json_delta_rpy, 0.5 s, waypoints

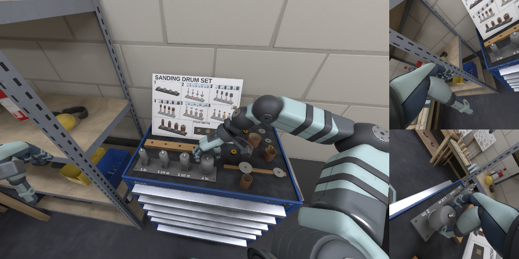R 407 -204 102, 0 0 -100, 37 93 0, 53, tips 12 6 105, 21 72 106, 6 72 106, -9 35 48. L 398 197 273, 1 -1 -100, -100 0 -1, 81, tips 13 10 103, 18 -89 104, 3 -89 105, -11 -90 102. Base. Camera 130 -34 548, 67 -29 -68, -39 -92 0

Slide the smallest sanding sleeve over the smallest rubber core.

{"right": {"position": {"x": 3.5, "y": -72.4, "z": 44.0}, "rotation": {"roll": -0.1, "pitch": 0.2, "yaw": 0.0}, "grip": 0.76, "thumb": {"thumb_x": 0.0, "thumb_y": -4.5, "thumb_z": -0.1}, "index": {"index_x": -1.0, "index_y": 3.5, "index_z": 0.0}, "middle": {"middle_x": 0.0, "middle_y": 3.5, "middle_z": 0.0}, "ring": {"ring_x": 0.0, "ring_y": -1.7, "ring_z": 6.4}}, "left": {"position": {"x": -0.1, "y": 0.7, "z": -0.1}}}
